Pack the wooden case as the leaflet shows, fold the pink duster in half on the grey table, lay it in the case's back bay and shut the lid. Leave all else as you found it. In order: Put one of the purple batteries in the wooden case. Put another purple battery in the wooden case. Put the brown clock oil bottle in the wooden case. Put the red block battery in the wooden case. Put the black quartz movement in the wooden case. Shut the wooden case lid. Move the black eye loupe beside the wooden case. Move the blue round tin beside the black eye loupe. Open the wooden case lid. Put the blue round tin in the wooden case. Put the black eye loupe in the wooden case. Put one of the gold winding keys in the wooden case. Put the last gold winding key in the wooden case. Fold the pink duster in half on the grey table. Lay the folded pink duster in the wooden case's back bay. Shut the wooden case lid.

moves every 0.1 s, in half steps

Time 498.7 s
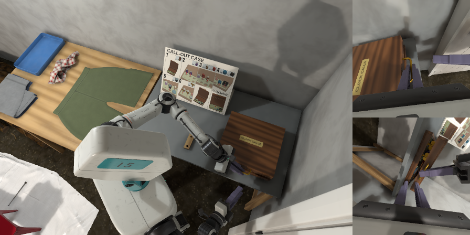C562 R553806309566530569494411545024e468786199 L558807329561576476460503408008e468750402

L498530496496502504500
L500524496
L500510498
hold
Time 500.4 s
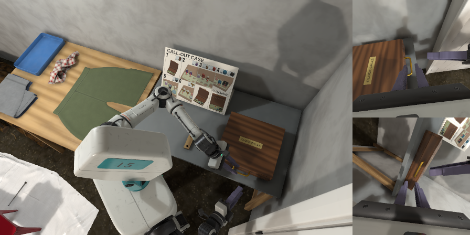C562 R553806309566530569494411545024e468786199 L549796331559576475460501408026e464746408

L468426499
L474440497e499462510
L482462496
L492484499
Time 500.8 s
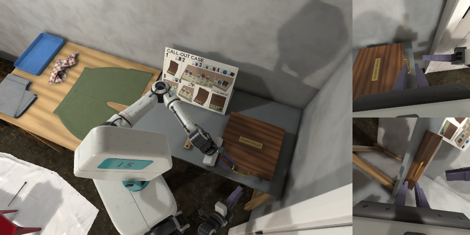C562 R553806309566530569494411545024e468786199 L544785330559577475460501409026e463739411

hold
hold
hold
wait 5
L500500498
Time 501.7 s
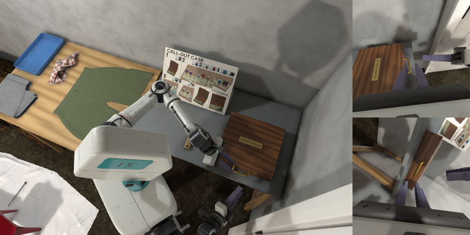C562 R553806309566530569494411545024e468786199 L544785331559577475460501409026e463739411

hold
hold
hold
hold
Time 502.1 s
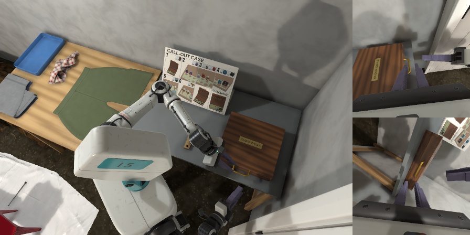C562 R553806309566530569494411545024e468786199 L544785330559577475460501409026e463739411

hold
hold
hold
hold
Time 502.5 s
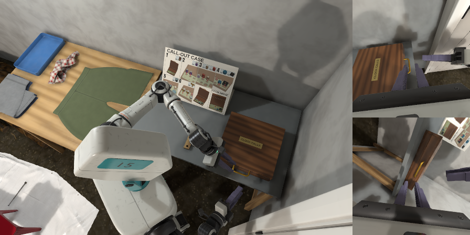C562 R553806309566530569494411545024e468786199 L544785330559577475460501409026e463739411

done
